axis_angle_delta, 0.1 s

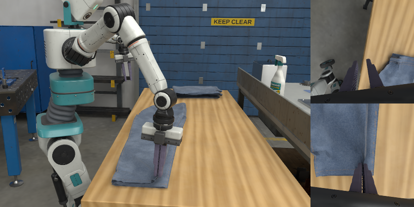R 240 -627 38, -6 4 -100, 79 -61 -7, 3. L 445 363 182, 14 -2 -99, 98 -15 14, 25. Base. Camera -117 -1440 517, 37 89 -26, 92 -38 1

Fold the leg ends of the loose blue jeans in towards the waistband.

right position: 1.2 -0.8 -0.1; rotation: 0.24 0.17 0.95 1.3; gripper: 0.5
left position: 0.0 0.0 0.0
base: 0.0 0.0 0.0
